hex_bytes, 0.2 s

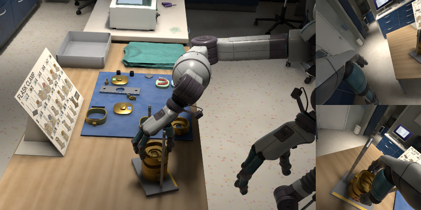R 26 896 1093, 0 100 1, -95 0 -32, 80, tips 22 8 153, 34 108 155, 9 108 155. L 301 697 757, -1 100 0, 91 1 41, 119, tips 22 14 152, 30 -130 154, 6 -130 154. Base. Camera 1019, 2 54 84, 100 -4 0

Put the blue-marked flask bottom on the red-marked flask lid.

7FE80683A80080080074D800800800800800800800800800800800800800800800000800800800800800800800800800800800800
